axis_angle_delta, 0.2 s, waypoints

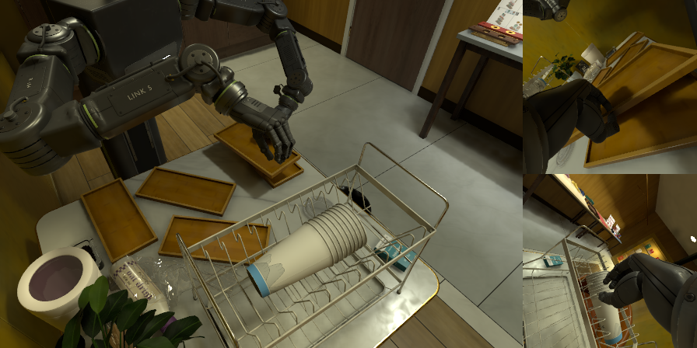R 620 -171 1097, 37 -15 -92, 91 24 33, 14, tips 13 26 105, 18 52 106, 3 52 105, -11 53 102, -23 55 91. L 415 149 821, -4 -25 -97, 16 96 -25, 0, tips 14 -29 91, 16 -45 92, 5 -37 53, -8 -34 48, -18 -35 43. Base. Camera 837 -573 1509, -37 59 -71, 85 53 0

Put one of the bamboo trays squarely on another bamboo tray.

right position: 0.0 0.0 0.0; gripper: 1.4; thumb: 0.0 0.0 0.0; index: 0.0 0.0 0.0; middle: 0.0 -0.1 0.0; ring: 0.0 0.0 0.0; little: -0.1 -0.1 0.1
left position: 1.3 3.5 -2.0; rotation: -0.09 0.04 -1.00 6.6; thumb: 0.3 -1.8 -1.1; index: 0.4 1.7 -1.3; middle: 0.0 0.0 0.0; ring: 0.0 -0.1 -0.1; little: 0.0 -0.1 -0.1
base: 0.0 0.0 0.0
